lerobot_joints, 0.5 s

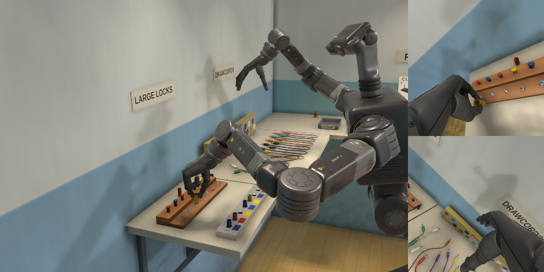R joints 118 60 -63 106 -96 102 -137, 480 -293 325, 0 0 -100, 100 0 0, 96, tips 15 -12 123, 21 106 124, 4 106 125, -13 107 122, -28 104 102. L joints 81 56 -63 110 50 -84 59, 562 274 89, 2 1 -100, -98 -18 -3, 1, tips 15 -35 124, 17 -57 125, 7 -44 65, -9 -41 57, -21 -40 53. Torso joints 177. Base. Camera 224 1294 583, 28 -92 -28, -96 -28 -4
{"right_j1.pos": 118.2, "right_j2.pos": 59.7, "right_j3.pos": -63.5, "right_j4.pos": 106.0, "right_j5.pos": -96.4, "right_j6.pos": 102.2, "right_j7.pos": -136.6, "right_grip.pos": 100, "right_thumb_x.pos": 14.9, "right_thumb_y.pos": -12.1, "right_thumb_z.pos": 123.1, "right_index_x.pos": 21.1, "right_index_y.pos": 105.7, "right_index_z.pos": 124.2, "right_middle_x.pos": 3.9, "right_middle_y.pos": 106.3, "right_middle_z.pos": 125.3, "right_ring_x.pos": -12.5, "right_ring_y.pos": 106.7, "right_ring_z.pos": 121.6, "right_little_x.pos": -28.2, "right_little_y.pos": 104.4, "right_little_z.pos": 102.2, "left_j1.pos": 81.2, "left_j2.pos": 55.9, "left_j3.pos": -63.5, "left_j4.pos": 110.2, "left_j5.pos": 50.2, "left_j6.pos": -84.5, "left_j7.pos": 59.2, "left_grip.pos": 1, "left_thumb_x.pos": 14.9, "left_thumb_y.pos": -34.6, "left_thumb_z.pos": 124.1, "left_index_x.pos": 16.6, "left_index_y.pos": -57.4, "left_index_z.pos": 125.4, "left_middle_x.pos": 6.7, "left_middle_y.pos": -43.5, "left_middle_z.pos": 65.1, "left_ring_x.pos": -9.5, "left_ring_y.pos": -40.9, "left_ring_z.pos": 57.4, "left_little_x.pos": -21.2, "left_little_y.pos": -40.5, "left_little_z.pos": 52.6, "t1.pos": 177.4, "forward.pos": 0.0, "left.pos": 0.0, "turn_left.pos": 0.0}

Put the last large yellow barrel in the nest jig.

{"right_j1.pos": 118.2, "right_j2.pos": 59.7, "right_j3.pos": -63.5, "right_j4.pos": 105.9, "right_j5.pos": -96.4, "right_j6.pos": 102.2, "right_j7.pos": -136.6, "right_grip.pos": 100, "right_thumb_x.pos": 14.9, "right_thumb_y.pos": -12.0, "right_thumb_z.pos": 123.1, "right_index_x.pos": 21.1, "right_index_y.pos": 105.6, "right_index_z.pos": 124.3, "right_middle_x.pos": 3.9, "right_middle_y.pos": 106.3, "right_middle_z.pos": 125.3, "right_ring_x.pos": -12.6, "right_ring_y.pos": 106.7, "right_ring_z.pos": 121.6, "right_little_x.pos": -28.2, "right_little_y.pos": 104.3, "right_little_z.pos": 102.2, "left_j1.pos": 76.2, "left_j2.pos": 67.7, "left_j3.pos": -63.6, "left_j4.pos": 133.0, "left_j5.pos": 54.4, "left_j6.pos": -78.5, "left_j7.pos": 58.4, "left_grip.pos": 0, "left_thumb_x.pos": 16.8, "left_thumb_y.pos": -44.1, "left_thumb_z.pos": 120.5, "left_index_x.pos": 17.7, "left_index_y.pos": -48.1, "left_index_z.pos": 121.8, "left_middle_x.pos": 6.7, "left_middle_y.pos": -44.0, "left_middle_z.pos": 63.1, "left_ring_x.pos": -10.3, "left_ring_y.pos": -42.8, "left_ring_z.pos": 55.9, "left_little_x.pos": -21.0, "left_little_y.pos": -40.8, "left_little_z.pos": 51.6, "t1.pos": 177.3, "forward.pos": -0.1, "left.pos": 0.0, "turn_left.pos": 0.0}
